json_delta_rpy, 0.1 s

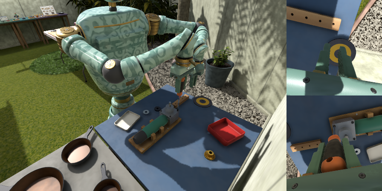R 469 81 209, 0 0 -100, 14 -99 0, 31. L 394 280 114, 0 -1 -100, -11 99 -1, 17. Base. Camera 839 -375 585, -67 45 -58, 59 81 -5

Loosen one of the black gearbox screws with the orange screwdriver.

{"right": {"rotation": {"roll": -0.1, "pitch": 0.0, "yaw": 12.8}, "grip": 0.00}}
